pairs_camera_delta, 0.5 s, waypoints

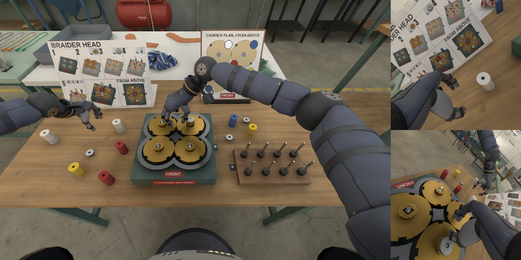R -66 -34 616, 0 62 79, -98 17 -13, 30, tips 17 29 123, 23 74 126, 6 74 125, -10 40 66, -22 39 60. L -419 -33 675, 0 62 79, 4 78 -62, 50, tips 15 -14 124, 24 -79 126, 6 -79 125, -10 -40 66, -21 -39 59. Base. Head 0 52. Camera 571, 0 -62 -78

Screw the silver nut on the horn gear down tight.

R: position x=+29 y=-9 z=+9 rotation rx=+0.1 ry=+0.1 rz=-0.2 grip=+11 thumb thumb_x=-5 thumb_y=-12 thumb_z=+1 index index_x=+0 index_y=+1 index_z=+0 middle middle_x=+0 middle_y=-1 middle_z=+0 ring ring_x=+0 ring_y=+0 ring_z=+0 little little_x=+0 little_y=+0 little_z=+0 | L: position x=+0 y=+0 z=+0 rotation rx=+0.2 ry=-0.2 rz=-0.9 grip=-1 thumb thumb_x=+0 thumb_y=+1 thumb_z=+0 index index_x=+0 index_y=-1 index_z=+0 middle middle_x=+0 middle_y=-1 middle_z=+0 ring ring_x=+0 ring_y=+0 ring_z=+0 little little_x=+0 little_y=+0 little_z=+0 | base forward=+0 left=+0 turn_left=+0.0
